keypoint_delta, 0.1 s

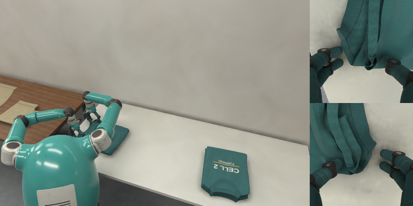R -462 1295 1495, 12 99 -6, -90 14 42, 61, tips 0 -40 145, 12 39 146, -12 39 146. L -541 1295 1295, 12 99 -5, 90 -13 -42, 61, tips 0 40 146, 12 -39 146, -12 -38 147. Base. Camera 1319, 1 60 80, 100 -2 0

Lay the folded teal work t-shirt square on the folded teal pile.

R501501500496501501504500498t500503500i500498500m500498500 L501501500496501501504499498t500497500i500502500m500503500 B500500500
